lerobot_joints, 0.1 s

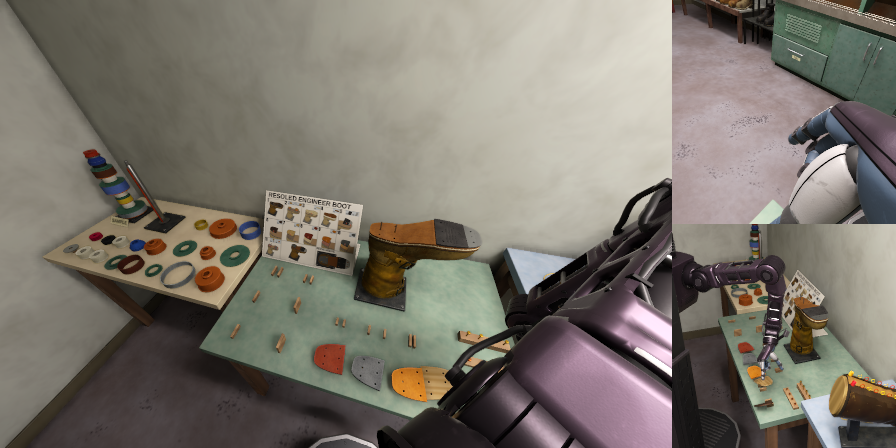R joints -3 112 -77 120 -103 58 56, -8 -507 215, -20 -50 -84, -92 39 -1, 60, tips 12 -10 103, 12 89 104, 5 37 62, -8 33 56, -18 33 50. Torso joints 702. Base. Camera 123 -46 752, 66 -38 -65, -50 -87 0
{"j1.pos": -2.7, "j2.pos": 111.5, "j3.pos": -77.3, "j4.pos": 120.3, "j5.pos": -102.7, "j6.pos": 57.5, "j7.pos": 55.9, "grip.pos": 74, "thumb_x.pos": 12.1, "thumb_y.pos": -9.7, "thumb_z.pos": 103.0, "index_x.pos": 12.2, "index_y.pos": 89.0, "index_z.pos": 103.7, "middle_x.pos": 5.5, "middle_y.pos": 36.8, "middle_z.pos": 61.9, "ring_x.pos": -8.3, "ring_y.pos": 33.5, "ring_z.pos": 55.6, "little_x.pos": -18.1, "little_y.pos": 33.0, "little_z.pos": 49.9, "t1.pos": 701.8, "forward.pos": 0.0, "left.pos": 0.0, "turn_left.pos": 0.0}

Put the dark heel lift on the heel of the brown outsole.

{"j1.pos": -2.9, "j2.pos": 101.3, "j3.pos": -75.1, "j4.pos": 112.8, "j5.pos": -98.3, "j6.pos": 62.6, "j7.pos": 62.2, "grip.pos": 74, "thumb_x.pos": 12.2, "thumb_y.pos": -9.7, "thumb_z.pos": 103.0, "index_x.pos": 12.9, "index_y.pos": 89.8, "index_z.pos": 103.9, "middle_x.pos": 5.5, "middle_y.pos": 36.8, "middle_z.pos": 62.0, "ring_x.pos": -8.3, "ring_y.pos": 33.4, "ring_z.pos": 55.6, "little_x.pos": -17.9, "little_y.pos": 33.1, "little_z.pos": 49.9, "t1.pos": 701.8, "forward.pos": 0.0, "left.pos": 0.0, "turn_left.pos": 0.0}
